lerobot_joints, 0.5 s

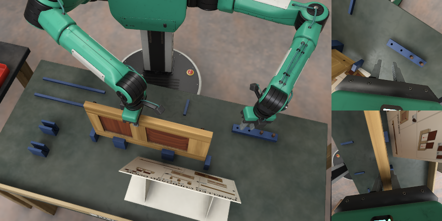R joints 121 5 -117 74 -54 78 -23, 635 29 253, 1 0 -100, 99 -16 1, 21. L joints 108 71 -111 99 104 -79 37, 561 436 129, 3 -20 -98, -19 96 -20, 31. Torso joints 505. Base. Camera 1112 185 1244, -47 -5 -88, -10 99 -1
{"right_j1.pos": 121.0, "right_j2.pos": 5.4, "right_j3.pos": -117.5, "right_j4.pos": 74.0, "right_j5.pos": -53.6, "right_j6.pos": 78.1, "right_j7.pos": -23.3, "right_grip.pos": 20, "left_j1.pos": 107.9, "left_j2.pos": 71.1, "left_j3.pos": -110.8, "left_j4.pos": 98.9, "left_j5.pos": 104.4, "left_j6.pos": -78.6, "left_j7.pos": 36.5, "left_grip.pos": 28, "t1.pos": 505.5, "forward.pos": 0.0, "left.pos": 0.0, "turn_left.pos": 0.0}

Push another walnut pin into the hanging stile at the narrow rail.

{"right_j1.pos": 120.4, "right_j2.pos": 5.3, "right_j3.pos": -117.7, "right_j4.pos": 74.1, "right_j5.pos": -53.8, "right_j6.pos": 77.6, "right_j7.pos": -23.1, "right_grip.pos": 0, "left_j1.pos": 104.2, "left_j2.pos": 65.6, "left_j3.pos": -116.1, "left_j4.pos": 83.5, "left_j5.pos": 111.5, "left_j6.pos": -92.0, "left_j7.pos": 32.9, "left_grip.pos": 28, "t1.pos": 506.3, "forward.pos": -0.1, "left.pos": 0.0, "turn_left.pos": 0.0}
